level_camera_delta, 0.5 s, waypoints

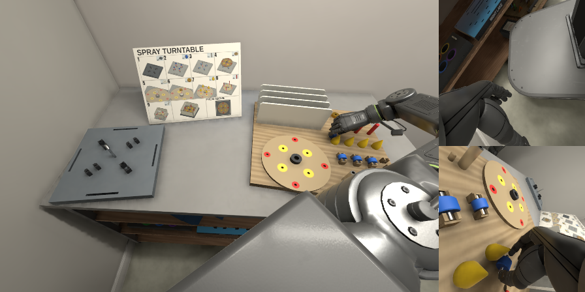R 456 504 460, -5 94 33, -99 0 -15, 17, tips 13 19 104, 13 60 105, 5 37 63, -9 34 56, -18 33 50. L -251 943 -163, -14 89 -44, -27 -47 -84, 81, tips 13 10 103, 18 -89 104, 3 -90 105, -11 -90 102, -24 -88 86. Base. Head -32 52. Camera 1375, 0 79 62, 100 0 0

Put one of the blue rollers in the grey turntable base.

R500500500500500500490t500507500i500493500m500500500r500500500l501500499 L500500500 B500500500
